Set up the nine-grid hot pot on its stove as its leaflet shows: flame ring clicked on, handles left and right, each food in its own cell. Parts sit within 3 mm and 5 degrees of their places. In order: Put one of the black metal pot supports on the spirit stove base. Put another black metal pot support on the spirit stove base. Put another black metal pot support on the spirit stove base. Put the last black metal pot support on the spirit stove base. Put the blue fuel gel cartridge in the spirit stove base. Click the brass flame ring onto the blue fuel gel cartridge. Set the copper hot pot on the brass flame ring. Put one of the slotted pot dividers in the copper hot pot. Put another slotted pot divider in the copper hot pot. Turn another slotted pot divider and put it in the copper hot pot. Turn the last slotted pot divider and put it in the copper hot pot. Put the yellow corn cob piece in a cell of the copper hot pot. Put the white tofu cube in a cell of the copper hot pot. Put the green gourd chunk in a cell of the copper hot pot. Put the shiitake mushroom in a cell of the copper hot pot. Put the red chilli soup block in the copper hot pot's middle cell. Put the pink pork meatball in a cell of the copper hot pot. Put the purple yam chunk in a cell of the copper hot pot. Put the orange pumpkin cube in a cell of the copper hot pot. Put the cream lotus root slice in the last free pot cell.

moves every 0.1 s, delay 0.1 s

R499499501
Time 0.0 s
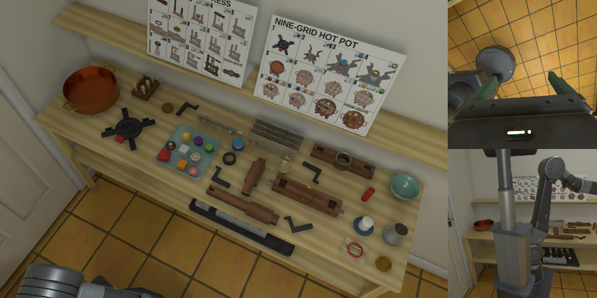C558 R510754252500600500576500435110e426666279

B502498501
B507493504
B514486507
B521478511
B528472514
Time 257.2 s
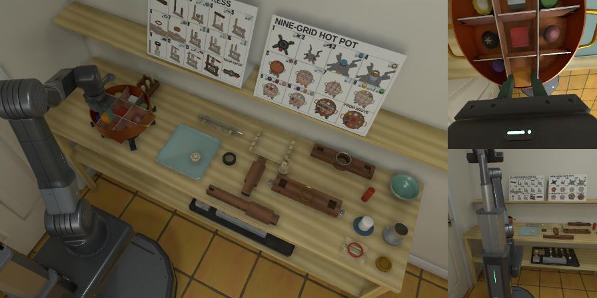C558 R384786471500600500590500456036e374672398

R501525499499500500500
R501526499
R500522499
R500516499
R500513499
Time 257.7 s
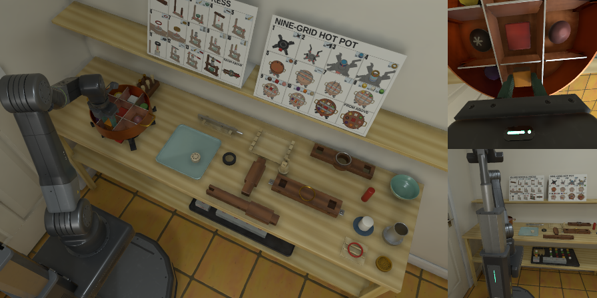C558 R384799471500600499590499456036e373676406

R501510499501500500510
R500506499500500500504
R500501499500500500500
hold
hold
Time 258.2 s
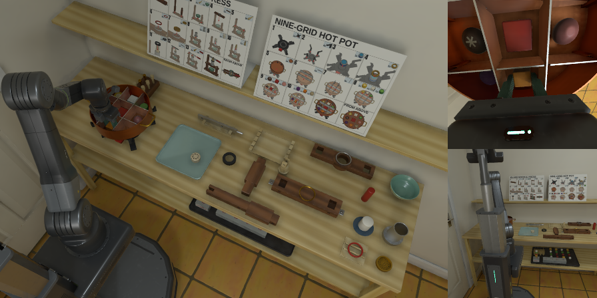C558 R384803471500600500590500456040e373677408

hold
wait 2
R500488499
R500475499
R500467498
R502465498500500500517
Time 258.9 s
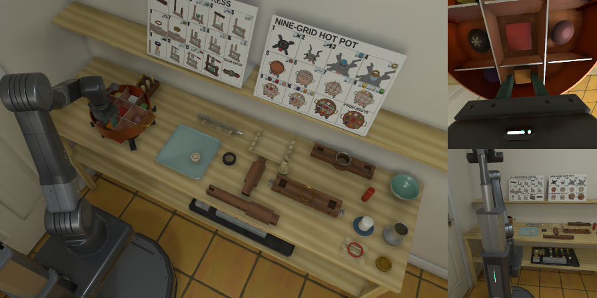C558 R384796471500600500590500456040e373674403

R508461497500501500500
R517460495501503500500
R534469490501504500500
R551482485501505499500
R560493482501506498500
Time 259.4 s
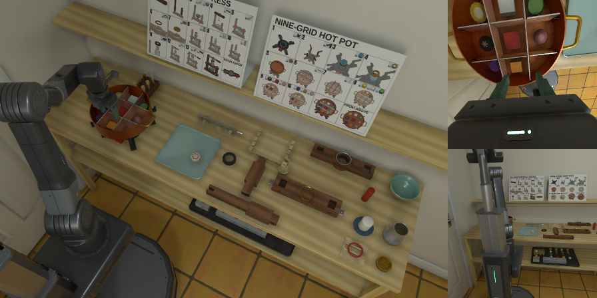C558 R395778468500600501588500452057e379669391

R561498482501507498500
R562500482502509498500
R562501482502511497500
R562503482502512497500
R562507483502512497500
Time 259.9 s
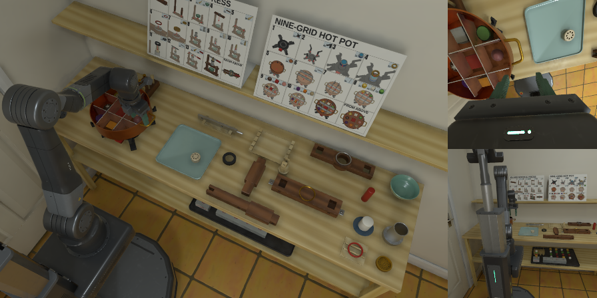C558 R428777458504600504579499438057e389669388

R560514483503512497500
R557522484503512497500
R552533485502511497500
R546542487501509497500
R539549488501507498500
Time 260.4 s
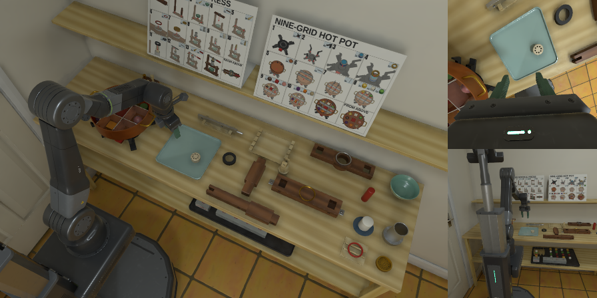C558 R458789450509599507564500423057e403674396

R532552490501506498500
R523551493501505498500
R514547495501503499500
R506537497501502499500
R502525498
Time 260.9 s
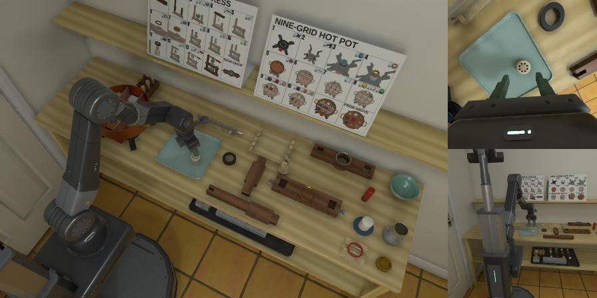C558 R471815447511599507557500418057e418686408

R500512499
hold
hold
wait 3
R498499500
hold
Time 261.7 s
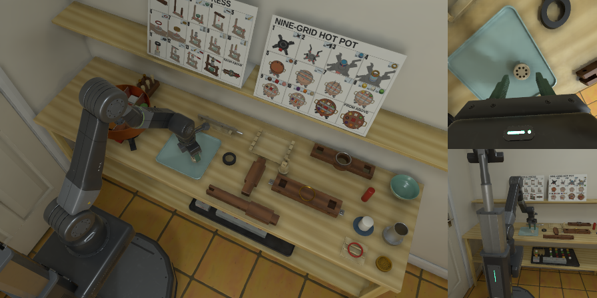C558 R472820446512599508556500417057e419687410

hold
hold
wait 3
R499508500
R500517500500500500497
R500519499
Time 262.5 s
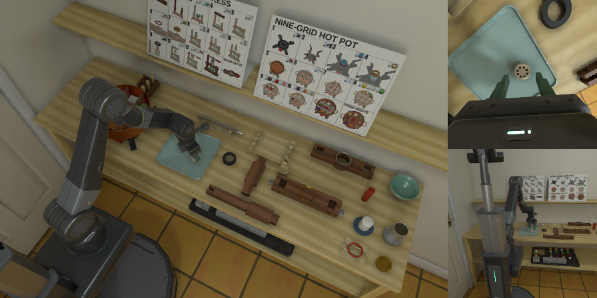C558 R471822447511599508556500417057e421689412

R499514499
R499507499501500500497
hold
R499499499500500500497
hold
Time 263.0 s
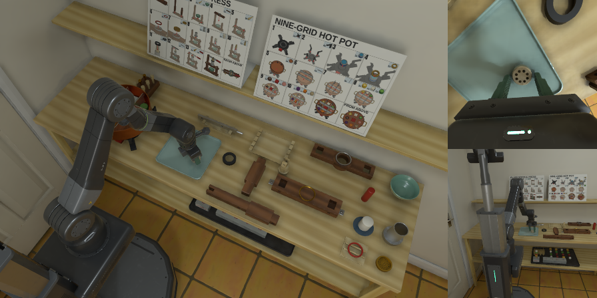C558 R472827447511599508556500417049e423692414

R499499500500500499497
hold
R499500499500500500497
hold
R500499499500500500497
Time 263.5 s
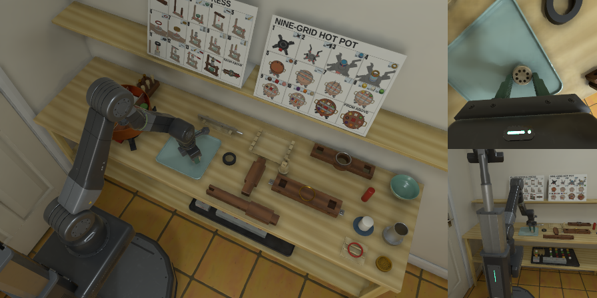C558 R471827446512599508556500417043e423692414

hold
R500499500500500500497
R499499500
R499492500
R499481499
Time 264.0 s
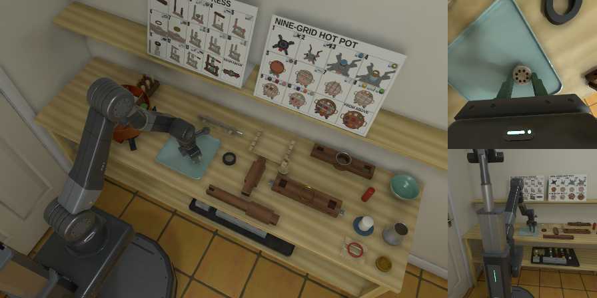C558 R472827447511599508556500417038e422691414

R497469500500498500497
R495460500500495500496
R490450502500491500508
R484443504500488500500
R477439506500483500508
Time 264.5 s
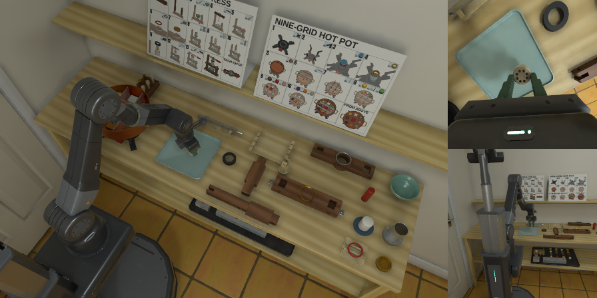C558 R469807447511599509564500423035e411679401

R472439507500478500500
R465444509500473500500
R457451511500469501500
R448463513499466501500
R440476515500465500500
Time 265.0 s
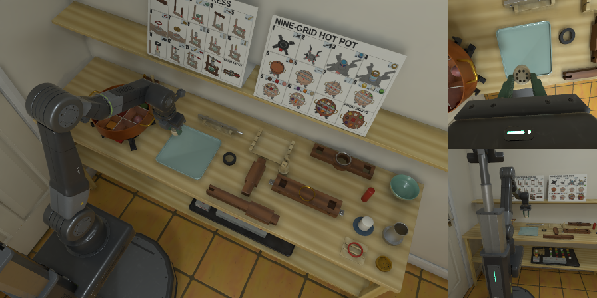C558 R450777452506599513592500461035e393668385

R435488516500467500500
R434496517500469501500
R434500517500474501500
R435503516500479501500
R445513513500483501500
